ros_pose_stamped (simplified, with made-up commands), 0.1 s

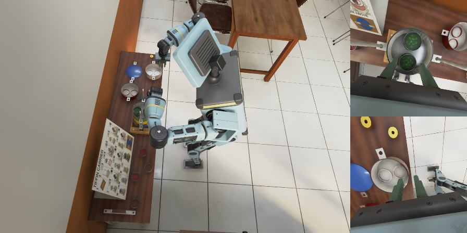R 392 -403 101, 0 0 -100, -100 -8 0, 28. L 469 41 177, 26 0 -97, 0 -100 0, 57. Base. Camera 383 841 1586, -7 -47 -88, -99 -4 10
right_pose: {position: {x: 0.3920, y: -0.4026, z: 0.1014}, orientation: {x: 0.736, y: -0.676, z: -0.001, w: 0.002}}
right_gripper: {position: 0.0282}
left_pose: {position: {x: 0.4686, y: 0.0411, z: 0.1770}, orientation: {x: -0.991, y: -0.002, z: -0.131, w: 0.001}}
left_gripper: {position: 0.0574}
base: {forward: 0.0000, left: 0.0000, turn_left: 0.000}

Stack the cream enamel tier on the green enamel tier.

right_pose: {position: {x: 0.3921, y: -0.4024, z: 0.0765}, orientation: {x: 0.737, y: -0.676, z: 0.000, w: 0.002}}
left_pose: {position: {x: 0.4560, y: 0.0591, z: 0.1940}, orientation: {x: -0.990, y: -0.009, z: -0.138, w: 0.002}}
base: {forward: 0.0000, left: 0.0001, turn_left: 0.000}
